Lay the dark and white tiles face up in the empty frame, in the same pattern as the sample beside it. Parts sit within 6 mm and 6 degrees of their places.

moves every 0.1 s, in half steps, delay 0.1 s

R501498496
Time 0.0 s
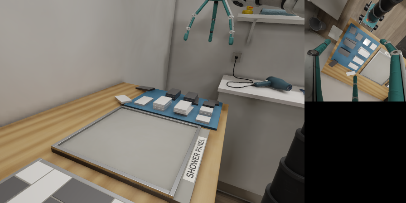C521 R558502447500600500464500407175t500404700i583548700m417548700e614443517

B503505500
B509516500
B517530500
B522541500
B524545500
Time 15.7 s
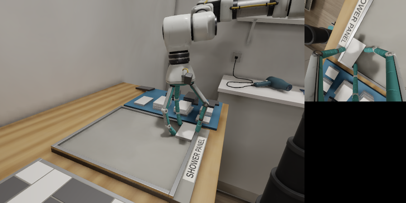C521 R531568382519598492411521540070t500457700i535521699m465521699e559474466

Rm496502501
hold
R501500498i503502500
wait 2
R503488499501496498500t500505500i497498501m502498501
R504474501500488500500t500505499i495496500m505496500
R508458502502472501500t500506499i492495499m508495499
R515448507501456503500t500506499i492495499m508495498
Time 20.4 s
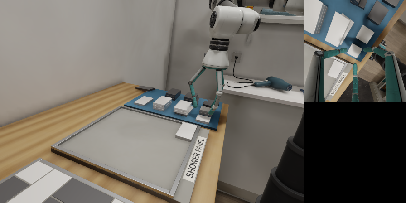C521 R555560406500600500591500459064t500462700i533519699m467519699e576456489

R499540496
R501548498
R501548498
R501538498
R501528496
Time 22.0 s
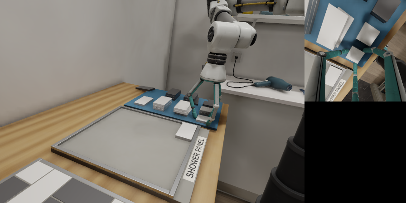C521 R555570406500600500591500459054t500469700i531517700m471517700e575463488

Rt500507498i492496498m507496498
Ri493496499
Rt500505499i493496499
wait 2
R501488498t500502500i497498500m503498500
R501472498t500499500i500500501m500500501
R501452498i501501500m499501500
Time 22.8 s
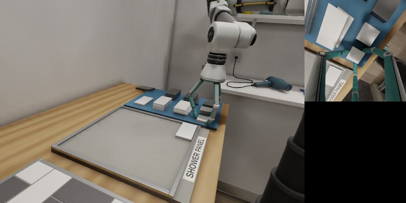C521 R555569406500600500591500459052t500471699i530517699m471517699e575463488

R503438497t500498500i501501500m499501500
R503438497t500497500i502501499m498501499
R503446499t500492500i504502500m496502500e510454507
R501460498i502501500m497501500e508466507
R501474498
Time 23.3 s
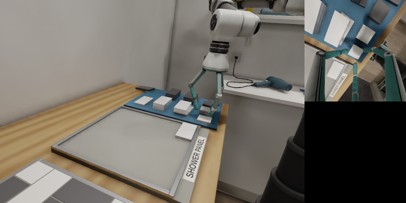C521 R555559406499600500591501459061t500465699i533519699m468519699e576455489

Rt500498501
Rm500501500
hold
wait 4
R506506496501502498500
R508514494
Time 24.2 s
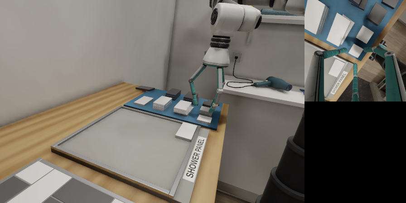C521 R555557406499600500591501459064t500461700i534519699m467519699e576454489

R508532494
R506546494
R504556495
R503558497
R503546497
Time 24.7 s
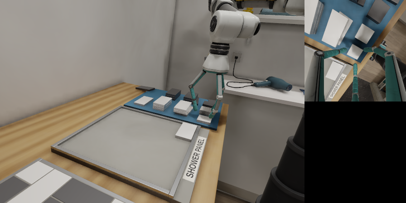C521 R556564406501600500591500458064t500461700i533519699m467519699e575460488

R503532497
hold
R501508496
R501502498
Rt500503500i498499500m502498500
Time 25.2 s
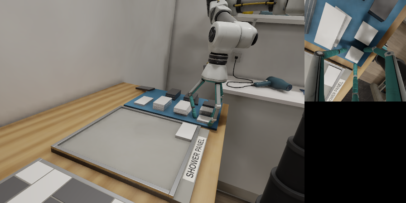C521 R556570406500600500591500458064t500462700i533519699m467520699e575463488

Rt500505500i496498500m504497500
Rt500505500i496498500
Rt500505500i496498500m504497500
Rt500501500i499500500m501499500
Rt500505499i494497499m506497499
Ri493496499m507496499
Rt500506499i492496499m508496499
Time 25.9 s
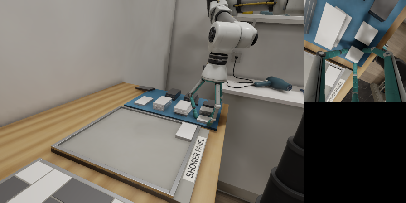C521 R556570406500600500591500458053t500468699i529517699m471516699e575463488

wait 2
R490486493499500497500
R477472486497500495500
R443456473495500490500
R414448460492500485500
R383452446490498478500
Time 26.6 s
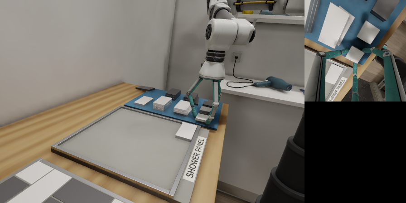C521 R551566404504600499591496458053t500469699i529517700m471516699e572460485

R367466436489498475500
R373482438489498475500
R392496444490498478500
R423502458492500485500
R450504473494500492500
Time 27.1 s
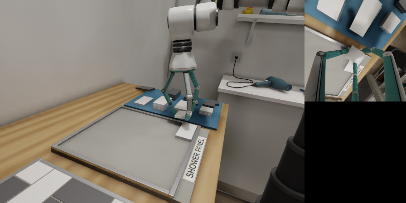C521 R529561393519598492589479460053t500469699i529517700m471516699e561461471

R475502486
hold
hold
hold
Ri492497498m508497498
hold
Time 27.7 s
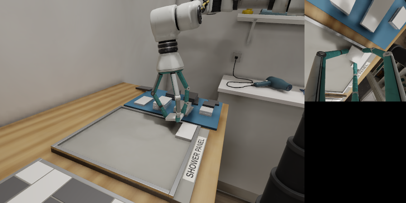C521 R525562391522597490589476460053t500469699i529517699m471516699e560462469

hold
R499506497501500498500
R499512497501498498500e496504492
R499520496
R501522496
R503520499
R502516501
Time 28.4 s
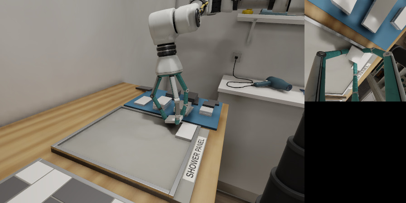C521 R524565391523597490589475461053t500469699i529517699m471516699e559464467

R502510501
R502506501t500503499i494498499m506498499
Rt500501500i498499500m502499500
Rt500499500i501500500m499500500
Rt500498500i501501500m499501500
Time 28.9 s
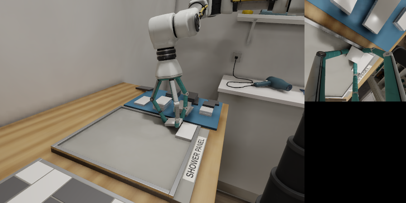C521 R525567391522597490589476461054t500468699i530517700m471517700e560465468

Rt500498500i502501500m498501500
Rt500497500i502501500m498501500
Rt500495500i503502500m497502500
Rt500494500i502501500m498501500
hold
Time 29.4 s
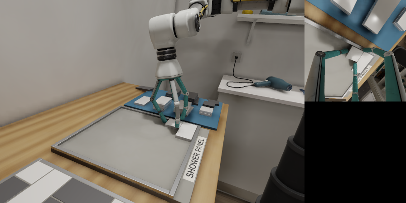C521 R525567391522597490589476461060t500465699i533519700m468518699e560465468

Rt500496501
Rt500496501
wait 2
R498488508502504501500t500490500i504502500m496503500
R494476519502510501500t500487500i505503500m494503500
R487460546504526501500t500487500m495503500
R480452575505540504500t500499500
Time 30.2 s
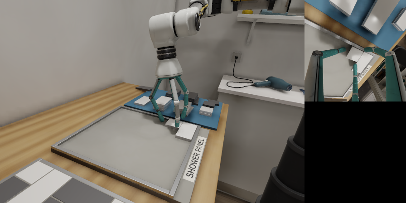C521 R524565393522597490588476459075t500453699i537521700m463521699e561463470

R472454607509558505500t500504500i501501500e549462575
R465462629511568506500e558466580
R460474643511576506500e560468576
R457484648513580504500t500501500
R455492652514582502500
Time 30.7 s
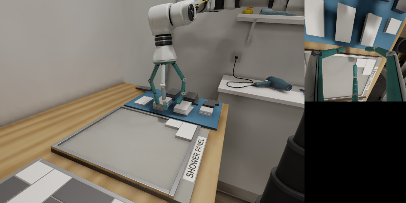C521 R517558415514598489565482426076t500455699i538522699m462522699e571456484

R455494652514582502500
R455496652515582500500
R457498652515582499500e534494532
R455498652516582497500e523494520
R455498652514582496500e515494513
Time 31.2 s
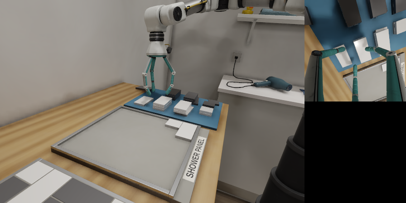C521 R509558445509599491517490402076t500455699i538522699m462522699e580455492

R453498651514582494500
R453498651513582494500
R455504645513578494500
R458510638511574493500
R465512617509564492500
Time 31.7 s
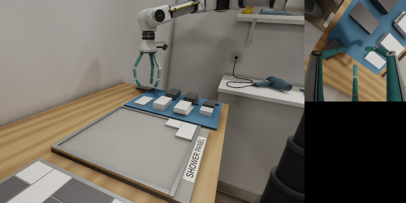C521 R500558475509599494463498407076t500455699i538522699m462522699e579457492

R471512596506552494500e466524468
R480508567506538496500e473518472
R488504542505524497500
R493500521
R498498508502506501500
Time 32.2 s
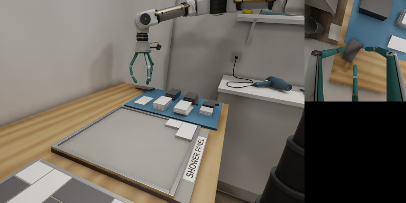C521 R495561491512599495437503422076t500455699i538522699m462522699e575460488

hold
hold
hold
R503498497
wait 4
R503496497
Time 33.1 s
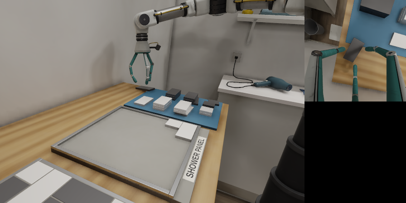C521 R495561492511599495436503423076t500455699i538522699m462522699e575460488

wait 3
R501502496
R502510494500498500500
R502522492
R504534493
R506540494
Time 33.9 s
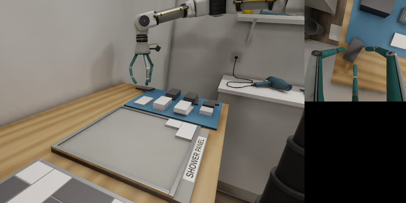C521 R495564491512599495437503423076t500455699i538522699m462522699e574462487

R506540496
R506532496
R504522495
R503512497
hold
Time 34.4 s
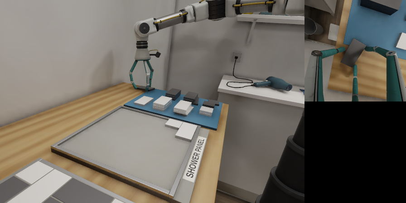C521 R495570491512599495437503423076t500455699i538522699m462522699e574466487

R503500497
Rt500503500i498499500m502499500
Rt500505500i496498500m504498500
Rt500505500m504498500
Rt500505500i496498500m504498500
